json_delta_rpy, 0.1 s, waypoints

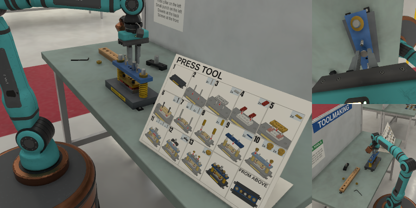R 294 -401 1024, -1 0 -100, -92 40 0, 21. Base. Camera -567 -1053 1418, 74 47 -48, 54 -84 3

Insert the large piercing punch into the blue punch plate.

{"arm": {"position": {"x": 1.0, "y": -0.5, "z": -9.2}, "rotation": {"roll": -0.3, "pitch": -0.4, "yaw": 0.5}, "grip": 0.10}, "base": {"forward": 0.0, "left": -0.2, "turn_left": 0.0}}
